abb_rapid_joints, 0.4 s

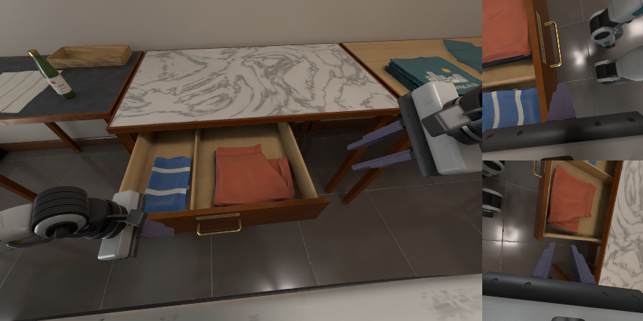R joints 68 89 -53 140 -91 77 -40, 376 -283 325, 41 18 -90, 91 1 42, 34. L joints 41 68 -69 135 -119 65 -26, 318 179 119, 13 -31 -94, -99 -1 -13, 0. Torso joints 319. Base. Head -5 52. Camera 145 -7 636, 61 -5 -79, -9 -100 0
T_ROB_R: MoveAbsJ [68.5,88.6,-53.2,140.2,-91.3,77.0,-39.9], vmax, fine, tool0;
T_ROB_R: g_MoveTo 34.2;
T_ROB_L: MoveAbsJ [40.8,68.0,-69.0,134.9,-119.2,64.7,-25.6], vmax, fine, tool0;
T_ROB_L: g_MoveTo 0.0;
Set_torso [318.7];
Set_base [0.0,0.0,0.0];
Set_head [-5.1,51.9];

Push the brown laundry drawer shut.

T_ROB_L: MoveAbsJ [34.7,65.8,-72.0,131.7,-133.1,57.8,-23.8], vmax, fine, tool0;
Set_base [0.2,0.0,0.0];
Set_head [-5.2,51.9];
